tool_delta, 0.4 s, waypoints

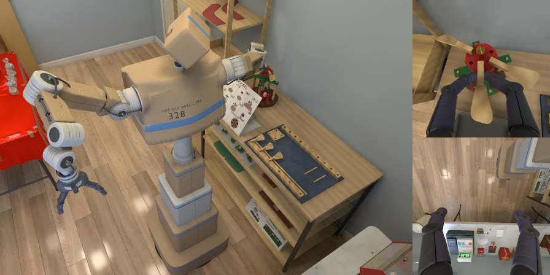R -409 892 552, 0 100 0, 86 0 51, 126, tips 0 -74 146, 0 74 147. L 413 1141 1761, 46 77 44, 67 3 -74, 7, tips 0 11 146, 0 -12 146. Base. Camera 1417, 1 72 70, 100 -2 0

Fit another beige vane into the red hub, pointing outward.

R500500500500500500500i500500500 L495500506500500500493t500491496i500514494
